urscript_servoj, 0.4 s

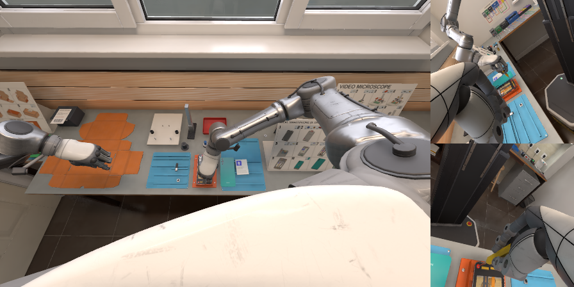R joints 52 44 -92 117 87 -47 -69, 348 -68 112, 1 7 -100, -76 64 4, 4, tips 17 38 133, 26 59 135, 8 58 135, -11 38 70. L joints 53 79 -88 96 -38 57 67, 451 300 272, -6 -16 -98, 31 94 -17, 0, tips 23 -48 87, 19 -52 135, 6 -47 80, -11 -44 71. Torso joints 909. Base. Head -18 60. Camera 119 -19 828, 47 -16 -87, -31 -95 0
servoj([0.9057, 0.7613, -1.6065, 2.0431, 1.5136, -0.8257, -1.1978]) # right
rq_move(245) # right
set_thumb([0.017, 0.038, 0.133]) # right
set_index([0.026, 0.059, 0.135]) # right
set_middle([0.008, 0.058, 0.135]) # right
set_ring([-0.011, 0.038, 0.070]) # right
servoj([0.9262, 1.3712, -1.5319, 1.6732, -0.6580, 0.9981, 1.1696]) # left
rq_move(255) # left
set_thumb([0.023, -0.048, 0.087]) # left
set_index([0.019, -0.052, 0.135]) # left
set_middle([0.006, -0.047, 0.080]) # left
set_ring([-0.011, -0.044, 0.071]) # left
set_torso([0.909])
set_base([0.000, 0.000, 0.0000])
set_head([-0.3152, 1.0462])

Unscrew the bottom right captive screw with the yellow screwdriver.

servoj([1.0778, 0.5151, -1.6921, 1.8723, 1.7210, -1.2737, -1.8378]) # right
rq_move(255) # right
set_thumb([0.020, 0.055, 0.128]) # right
set_index([0.024, 0.050, 0.132]) # right
set_middle([0.006, 0.048, 0.130]) # right
servoj([0.9258, 1.3728, -1.5312, 1.6759, -0.6574, 0.9969, 1.1696]) # left
set_index([0.018, -0.052, 0.135]) # left
set_base([0.000, 0.000, 0.0003])
set_head([-0.3127, 1.0462])
